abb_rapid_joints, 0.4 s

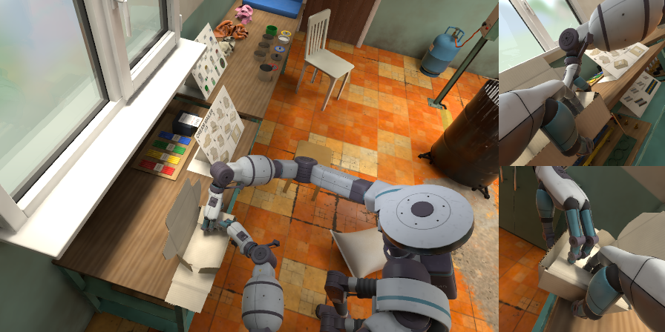R joints 97 30 -52 82 85 -81 -44, 823 -63 24, 0 -4 -100, 9 100 -4, 52, tips 21 22 154, 30 94 154, 6 94 154. L joints 109 46 -89 124 13 -51 74, 734 -10 53, 41 -24 -88, -77 43 -47, 63, tips 21 -16 153, 30 -100 154, 6 -99 155. Torso joints 269. Base. Camera 629 639 1328, 8 -64 -77, -95 -27 13
T_ROB_R: MoveAbsJ [97.4,29.6,-52.5,82.1,85.0,-80.9,-43.6], vmax, fine, tool0;
T_ROB_R: g_MoveTo 51.9;
T_ROB_R: Set_thumb [21.1,21.9,153.7];
T_ROB_R: Set_index [30.2,93.9,154.3];
T_ROB_R: Set_middle [6.0,94.4,154.2];
T_ROB_L: MoveAbsJ [109.0,46.5,-89.2,124.0,13.0,-51.3,73.6], vmax, fine, tool0;
T_ROB_L: g_MoveTo 62.5;
T_ROB_L: Set_thumb [21.3,-16.4,153.2];
T_ROB_L: Set_index [29.8,-99.6,154.4];
T_ROB_L: Set_middle [5.9,-98.9,154.5];
Set_torso [268.8];
Set_base [0.0,0.0,0.0];

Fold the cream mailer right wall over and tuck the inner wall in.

T_ROB_R: MoveAbsJ [96.7,29.7,-51.5,82.5,85.8,-80.1,-44.0], vmax, fine, tool0;
T_ROB_R: g_MoveTo 56.3;
T_ROB_R: Set_thumb [21.1,19.3,153.7];
T_ROB_R: Set_index [30.2,96.2,154.3];
T_ROB_R: Set_middle [6.0,96.8,154.2];
T_ROB_L: MoveAbsJ [108.7,46.4,-89.1,123.9,12.8,-51.3,73.6], vmax, fine, tool0;
T_ROB_L: Set_thumb [21.2,-16.8,153.1];
T_ROB_L: Set_index [29.8,-99.8,154.5];
T_ROB_L: Set_middle [5.8,-99.1,154.5];
Set_base [0.1,0.0,0.0];
